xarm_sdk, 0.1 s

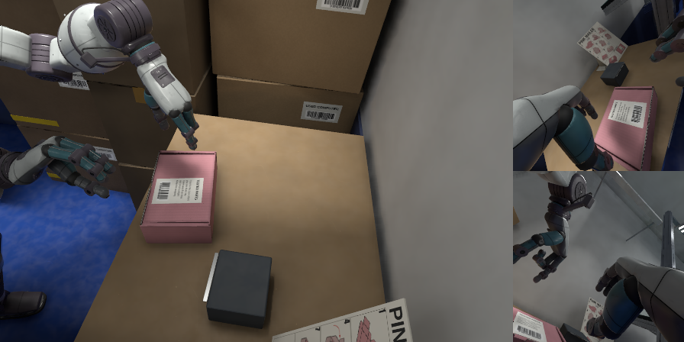R 637 -40 921, 85 -36 -38, 35 -14 93, 60, tips 21 18 153, 30 98 155, 6 98 155. L 776 105 913, 7 7 -99, -68 73 0, 53, tips 21 -7 153, 21 -108 155, 9 -55 93. Base. Camera 871 -480 1415, 11 67 -74, 99 -11 5
right.set_servo_cartesian([637.2, -40.4, 921.3, 112.2, 0.1, 67.3])
right.set_gripper_position(428)
right.move_thumb(20.9, 17.7, 153.5)
right.move_index(29.6, 98.0, 154.9)
right.move_middle(6.0, 98.0, 154.5)
left.set_servo_cartesian([776.5, 104.7, 912.7, -179.9, 5.8, -136.8])
left.set_gripper_position(381)
left.move_thumb(21.5, -7.5, 153.5)
left.move_index(21.5, -107.5, 155.2)
left.move_middle(8.9, -54.7, 92.9)
base.move(0.0, 0.0, 0.0)

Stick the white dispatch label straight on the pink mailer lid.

right.set_gripper_position(429)
right.move_thumb(21.0, 17.4, 153.5)
right.move_index(29.6, 98.2, 154.9)
right.move_middle(6.1, 97.6, 154.5)
left.set_servo_cartesian([795.6, 109.8, 924.7, -176.3, 5.6, -130.5])
left.move_thumb(21.4, -7.4, 153.5)
left.move_index(21.3, -107.5, 155.2)
left.move_middle(8.9, -54.8, 92.9)
base.move(-0.1, -0.2, 0.0)
